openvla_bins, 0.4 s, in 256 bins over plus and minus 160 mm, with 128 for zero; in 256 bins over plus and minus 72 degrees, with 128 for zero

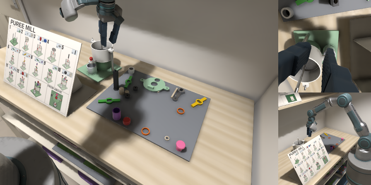R -147 -218 710, -18 63 75, -82 33 -47, 24. Base. Camera 546, 6 -73 -68

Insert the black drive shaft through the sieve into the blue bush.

157 181 106 138 98 106 69 128 128 128
